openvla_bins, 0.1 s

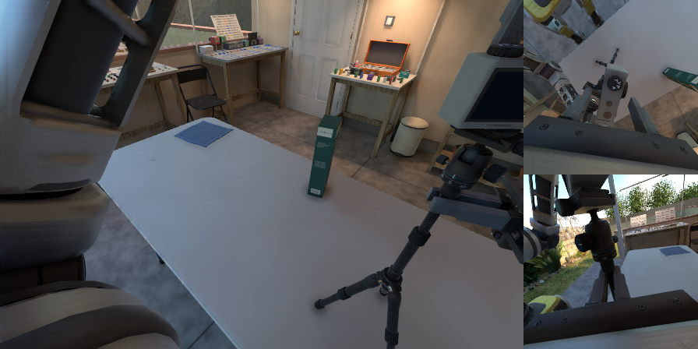R 239 35 303, -93 -20 32, 38 -57 73, 12. L 240 -107 195, 0 79 61, 2 -61 79, 66. Base. Camera 623, 0 -79 -61

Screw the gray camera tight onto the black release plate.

128 128 128 128 128 128 22 128 128 128 128 128 128 97 128 128 128
